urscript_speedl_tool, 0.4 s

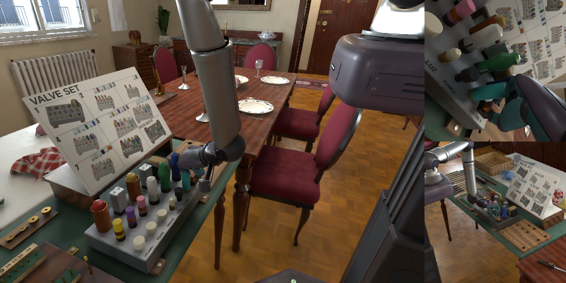R -51 463 608, 7 89 46, -94 -10 33, 1, tips 15 35 124, 16 59 125, 7 44 64, -10 43 57, -22 42 51. Base. Camera 558, 1 49 87, 100 -2 0

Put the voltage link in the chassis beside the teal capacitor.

speedl(in_tool([0.010, -0.003, 0.017, 0.00, 0.00, 0.00]), a=5)
rq_move(255)
set_thumb([0.002, 0.015, -0.013])
set_index([0.004, -0.018, -0.017])
set_middle([0.000, 0.001, -0.002])
set_ring([0.000, 0.003, -0.003])
set_little([-0.001, 0.000, -0.003])
set_base([0.000, 0.000, 0.000])
